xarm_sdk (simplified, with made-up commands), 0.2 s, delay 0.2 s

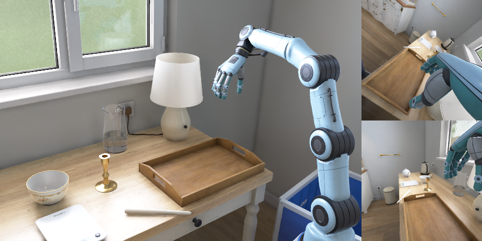R 137 -570 323, 0 0 -100, 100 -3 0, 94, tips 18 0 148, 25 111 149, 5 112 149, -15 113 145, -33 114 127. Camera 1404 346 869, -66 -63 -41, -70 71 4
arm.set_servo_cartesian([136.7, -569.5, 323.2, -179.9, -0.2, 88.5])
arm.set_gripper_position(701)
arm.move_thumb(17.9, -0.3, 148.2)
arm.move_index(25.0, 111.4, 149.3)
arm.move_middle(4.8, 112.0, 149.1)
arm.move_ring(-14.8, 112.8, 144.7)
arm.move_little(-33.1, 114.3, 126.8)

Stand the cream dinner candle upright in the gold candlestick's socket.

arm.set_servo_cartesian([246.9, -559.7, 315.4, -180.0, -0.3, 72.5])
arm.set_gripper_position(469)
arm.move_thumb(17.9, 16.3, 148.3)
arm.move_index(24.9, 94.2, 149.4)
arm.move_middle(4.8, 94.7, 149.1)
arm.move_ring(-14.8, 95.2, 144.7)
arm.move_little(-32.9, 100.9, 129.8)
